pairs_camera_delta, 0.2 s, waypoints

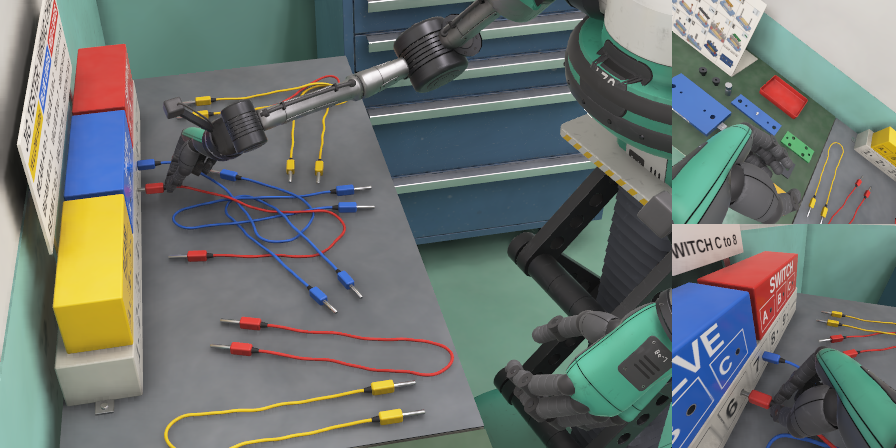R -269 -70 1530, -53 72 44, -18 -61 77, 0, tips 15 37 124, 17 52 126, 6 43 74, -10 40 66, -22 39 59. L 178 117 838, -45 3 89, 55 -78 30, 25, tips 15 -26 124, 21 -67 126, 4 -67 125, -12 -68 122, -27 -69 109. Base. Camera 939, -3 -78 -62

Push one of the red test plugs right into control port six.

R: position x=-2 y=+1 z=-1 grip=+1 thumb thumb_x=+1 thumb_y=+7 thumb_z=-2 index index_x=+2 index_y=-8 index_z=-3 middle middle_x=+0 middle_y=+0 middle_z=-3 ring ring_x=+0 ring_y=+0 ring_z=-3 little little_x=+0 little_y=+0 little_z=-3 | L: position x=+0 y=+0 z=+0 grip=+1 middle middle_x=+0 middle_y=+0 middle_z=+0 ring ring_x=+0 ring_y=+0 ring_z=+0 little little_x=+0 little_y=+0 little_z=+0 | base forward=+0 left=+0 turn_left=+0.0
